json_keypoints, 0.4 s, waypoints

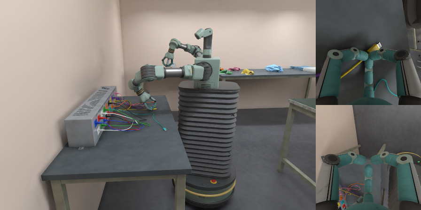R 423 -412 268, 36 -13 -93, -87 31 -38, 13, tips 0 -14 132, 12 7 132, -13 8 133. L 409 163 5, -50 -20 -84, -78 -31 54, 1, tips 0 10 133, 9 -4 132, -5 -2 133. Base. Camera 11 1543 487, 24 -92 -30, -97 -24 -2
{"right": {"points": [380.5, -396.7, 378.7, 437.5, -417.4, 273.8, 408.8, -407.1, 261.3], "thumb": [0.0, -14.4, 132.2], "index": [12.3, 7.1, 132.4], "middle": [-12.7, 7.6, 132.7]}, "left": {"points": [469.2, 186.0, 106.2, 401.0, 159.4, 10.6, 417.3, 165.7, -0.6], "thumb": [0.0, 10.2, 132.8], "index": [8.7, -4.4, 131.5], "middle": [-4.8, -1.6, 132.9]}, "base": [0.0, 0.0, 0.000]}

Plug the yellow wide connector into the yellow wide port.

{"right": {"points": [380.3, -396.5, 378.6, 437.2, -417.2, 273.7, 408.7, -407.0, 261.3], "thumb": [0.0, -14.6, 132.3], "index": [12.1, 6.8, 132.4], "middle": [-12.4, 7.7, 132.8]}, "left": {"points": [469.0, 186.1, 111.5, 401.1, 159.5, 15.7, 416.8, 165.7, 4.9], "thumb": [0.0, 5.6, 129.8], "index": [3.0, -1.6, 128.0], "middle": [2.6, 1.7, 127.5]}}
